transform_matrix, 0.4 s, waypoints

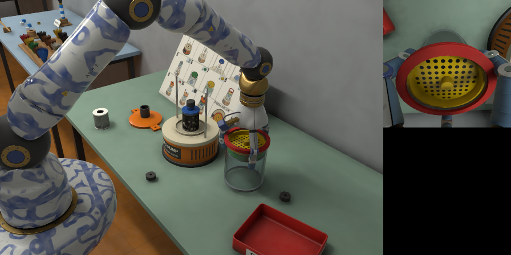R 580 -31 110, 2 4 -100, 37 93 5, 103, tips 0 -62 147, 50 29 147, -52 29 147. Base. Camera 85 -644 665, 40 75 -53, 88 -47 0
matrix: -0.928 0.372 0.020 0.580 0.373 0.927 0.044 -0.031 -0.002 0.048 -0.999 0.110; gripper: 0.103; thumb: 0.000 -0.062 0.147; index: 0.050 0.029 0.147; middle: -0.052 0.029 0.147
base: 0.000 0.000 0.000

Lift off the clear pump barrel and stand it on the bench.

matrix: -0.928 0.373 0.023 0.579 0.374 0.927 0.043 -0.031 -0.005 0.048 -0.999 0.099; gripper: 0.090; thumb: 0.000 -0.060 0.147; index: 0.048 0.027 0.147; middle: -0.049 0.028 0.147
